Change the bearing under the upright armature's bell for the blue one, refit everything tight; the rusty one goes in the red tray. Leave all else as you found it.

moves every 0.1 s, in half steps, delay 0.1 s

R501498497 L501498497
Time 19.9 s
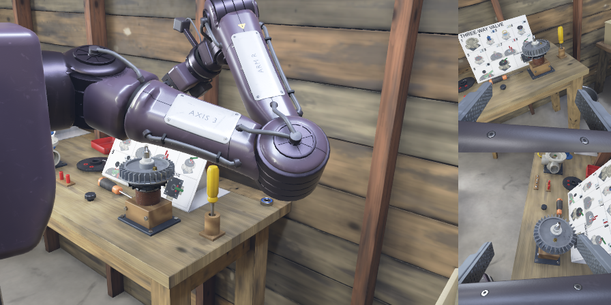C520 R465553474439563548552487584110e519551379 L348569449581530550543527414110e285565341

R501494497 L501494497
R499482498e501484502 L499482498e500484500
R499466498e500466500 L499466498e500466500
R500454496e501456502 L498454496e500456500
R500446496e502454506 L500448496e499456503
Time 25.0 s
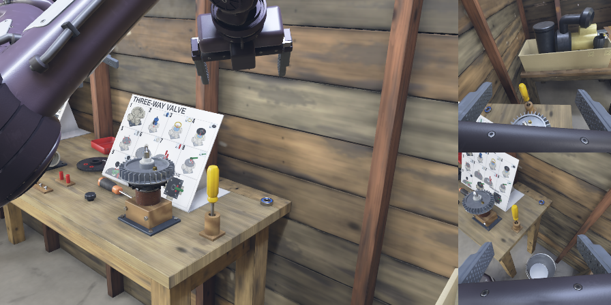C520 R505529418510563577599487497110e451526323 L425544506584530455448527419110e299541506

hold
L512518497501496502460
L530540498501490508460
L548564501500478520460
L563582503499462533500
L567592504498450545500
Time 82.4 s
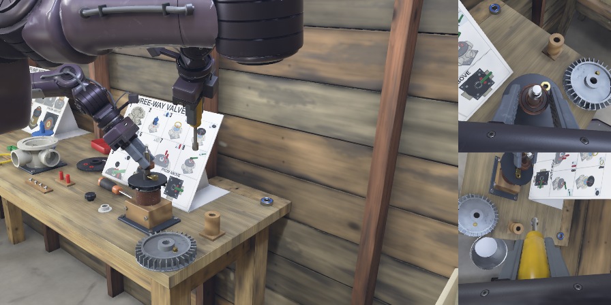C520 R483562473498583555536449578026e504505363 L451601511565575494490500401038e332558507

L498436501
L496430500e514482513
L482434503500492500500
L460448509500482500500
L428468520500466500500
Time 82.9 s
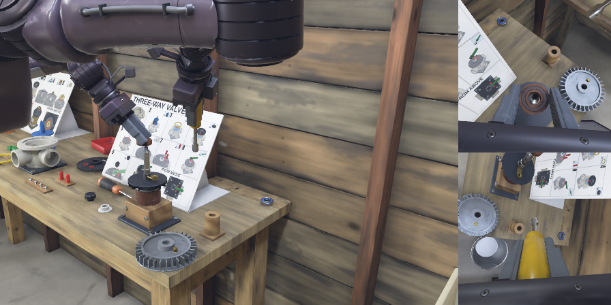C520 R483562473498584555536450578026e504505363 L448585512565576498497500400038e331553510

L399484529500452500500
L384496535500444500500
L382504534500442500500
L389512531500446500500
L401520528500452500500
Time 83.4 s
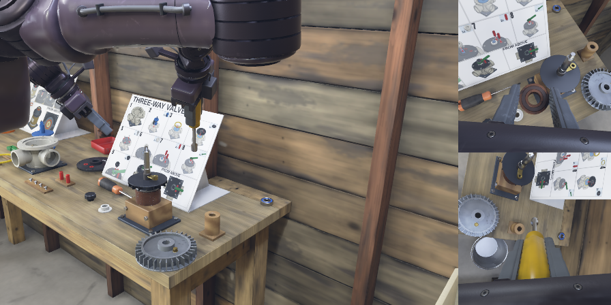C520 R483562473498584555536449578026e504505363 L418584521558576530545500411038e304549504

L428524520500464500500
L455522513500478500500
L478514505e484500487
L494504501
hold
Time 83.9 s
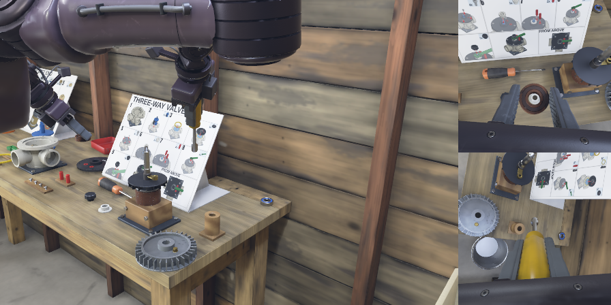C520 R483562473498584555536450578026e504505363 L407589524552576540561500421038e294546499

hold
hold
B500504497
B501511492
B502520485
B503528479
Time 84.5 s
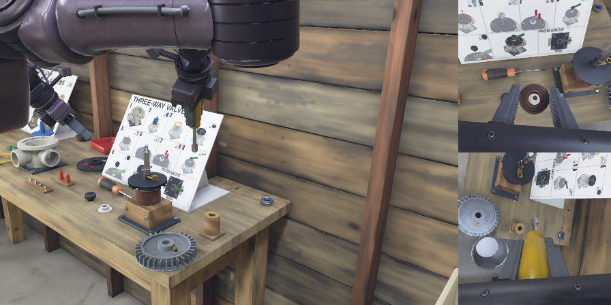C520 R482562472499583555538449578026e499505363 L407589525552576539559500420038e292545503

B503535474
B504541470
B505547465
B506552460
B506556457
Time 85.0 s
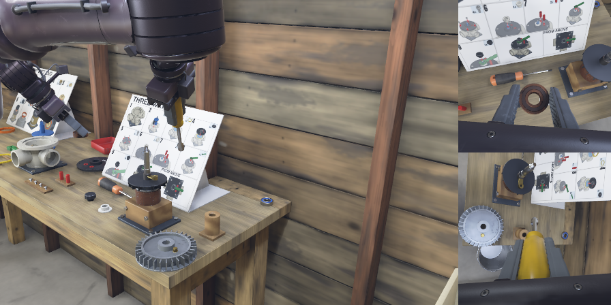C520 R471562474505584555546449573026e474505363 L402589534557576533550500413038e286546528

B507560455
B508563453
B508564451
B508565451
B508565451
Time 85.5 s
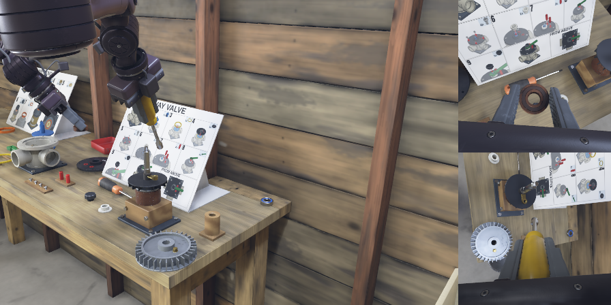C520 R454562478515584553558449563026e437505368 L398589550562576522533500406038e283546565

B507563452
B507561454
B507558456
B506554459
B505549463
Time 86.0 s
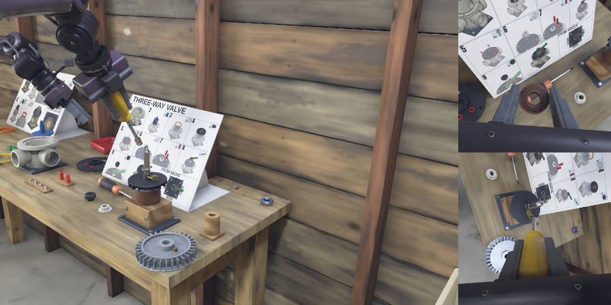C520 R439562485524584549569450552026e404505380 L397589566565576510516500401038e286546600

B505543468
B504536472
B503529477
B502522483
B501514489
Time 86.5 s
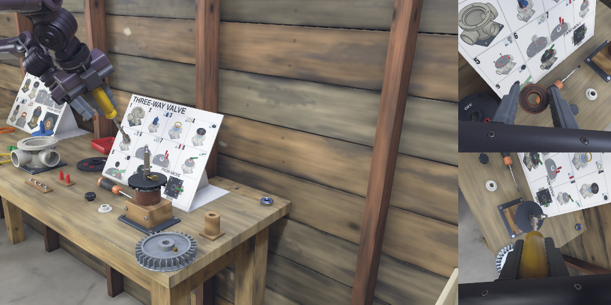C520 R431562491529584546574450544026e386505388 L397589576565576503505500400038e290546619

B500506495
hold
hold
hold
hold
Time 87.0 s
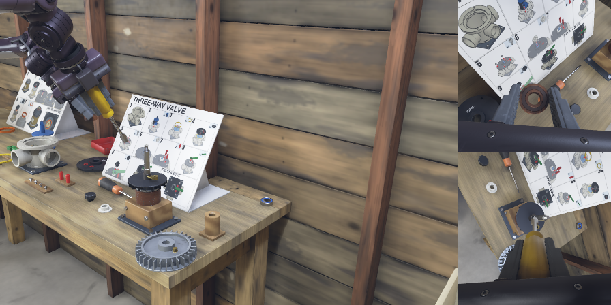C520 R430562490530584546575449543026e384505389 L398589576565576503504500400038e291546621

hold
hold
hold
hold
L496506517
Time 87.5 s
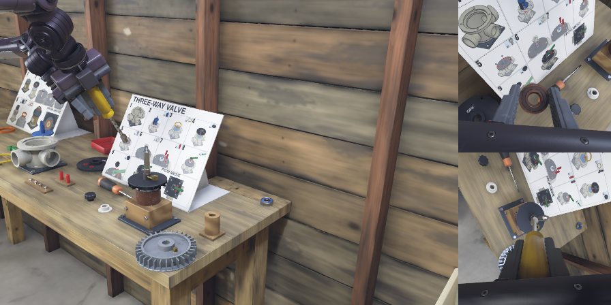C520 R430562491530584546575450543026e384505389 L398589576565576503504500400038e291546621

L494516537
L489526561500496500500
L487534582500494500500
L488538597499492498500
L487540606499490498500
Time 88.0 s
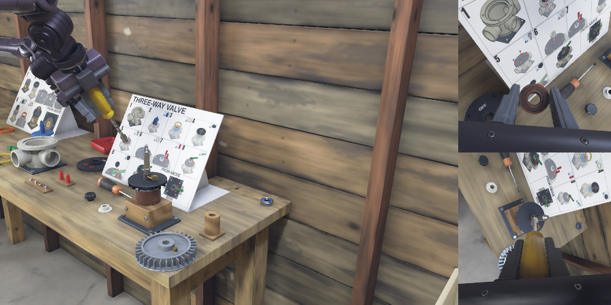C520 R430562491530584546575450543026e384505389 L396596591565576504507500400038e280536624

L486542609500488500500
L486544609502486499500
L486542609502484499500
L485542607500484500500
L485542607500482500500
